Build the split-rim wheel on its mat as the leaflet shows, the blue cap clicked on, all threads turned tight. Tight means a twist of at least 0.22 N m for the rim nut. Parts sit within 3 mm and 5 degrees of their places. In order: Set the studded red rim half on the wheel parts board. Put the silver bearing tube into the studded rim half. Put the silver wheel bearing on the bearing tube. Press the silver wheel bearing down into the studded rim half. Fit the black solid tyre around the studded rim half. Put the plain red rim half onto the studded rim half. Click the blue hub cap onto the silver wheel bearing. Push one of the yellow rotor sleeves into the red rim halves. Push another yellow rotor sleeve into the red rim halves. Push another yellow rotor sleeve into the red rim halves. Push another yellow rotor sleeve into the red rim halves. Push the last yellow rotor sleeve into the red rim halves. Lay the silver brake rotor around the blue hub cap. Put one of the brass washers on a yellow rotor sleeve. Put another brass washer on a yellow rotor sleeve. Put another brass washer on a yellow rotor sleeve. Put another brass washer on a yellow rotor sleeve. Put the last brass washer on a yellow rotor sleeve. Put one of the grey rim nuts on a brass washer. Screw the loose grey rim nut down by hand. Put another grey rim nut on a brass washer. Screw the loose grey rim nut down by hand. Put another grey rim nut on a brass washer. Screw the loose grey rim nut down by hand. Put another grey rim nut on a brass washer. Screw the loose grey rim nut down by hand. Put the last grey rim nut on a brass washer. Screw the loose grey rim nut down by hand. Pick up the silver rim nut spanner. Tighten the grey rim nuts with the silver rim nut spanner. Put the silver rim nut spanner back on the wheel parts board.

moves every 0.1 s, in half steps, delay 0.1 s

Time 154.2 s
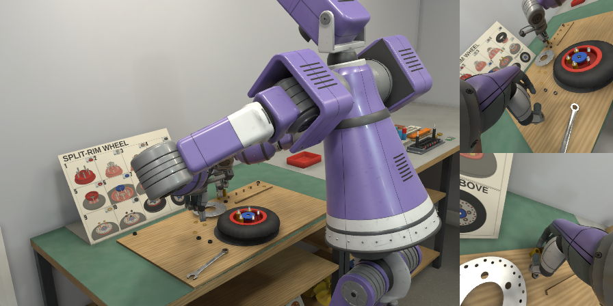C518 R483676648500600500488500599005t518532607i518561608m507544574r490540566e556604606 L473651552500600500524500403013t517473607i517433608m507456574r490460566e465580457

Rt500499499i500499499
Rt500503498i500497498m500500498r500500498
Rt500506497i501495497m500500497r500500497
Rt501507497i501494497m500500497
R500492500t501507497i502493497m500500497r500500497
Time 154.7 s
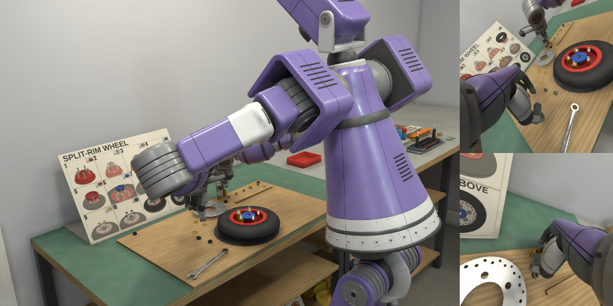C518 R483676649500600500488500599003t518533606i518559607m507544572r490540564e556604606 L473651552500600500524500403013t517473607i517433608m507456574r490460566e465580457

R500476497m500500497r500500497
R508464485500498500500i501492497m500500497e529498528
R520464463500494500500m500500497r500500497e548506534
R534468439500492500500m500500497e563516529
R544472421500490500500e567522522
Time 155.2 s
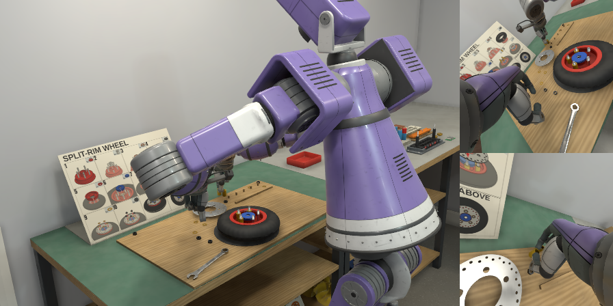C518 R485669643500600500486500599002t518533606i518558608m507544567r490540559e565606612 L473651552500600500524500403013t517473607i517433608m507456574r490460566e465580457

R549478411499488499500t500507497m500500497r500501498e563522515
R550480407499486499500e555520509
R547478410499488499500e546516506
R549480411499488499500i502492495m500501499r500501499e538516503
R549480409499488499500e534516499
